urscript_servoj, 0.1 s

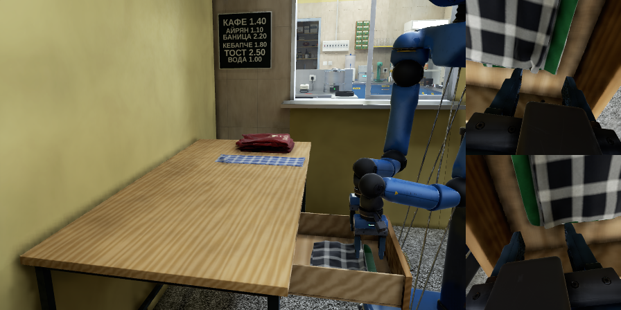R joints -39 8 97 2 -105 -28, 388 39 758, -3 1 -100, 92 -39 -3, 60. L joints 0 7 99 -1 -107 -113, 469 220 761, -3 1 -100, -92 39 3, 60. Torso joints 627. Base. Camera 1085 1190 1359, -18 -95 -25, -98 19 -2
servoj([-0.6767, 0.1356, 1.6933, 0.0266, -1.8410, -0.4821]) # right
rq_move(93) # right
servoj([0.0052, 0.1190, 1.7236, -0.0118, -1.8703, -1.9784]) # left
rq_move(93) # left
set_torso([0.627])
set_base([0.000, 0.000, 0.0000])

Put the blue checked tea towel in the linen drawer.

servoj([-0.6419, 0.1478, 1.7617, -0.0131, -1.9023, -0.5578]) # right
servoj([-0.0113, 0.1661, 1.7473, 0.0055, -1.9069, -1.9409]) # left
set_base([0.000, 0.000, 0.0005])
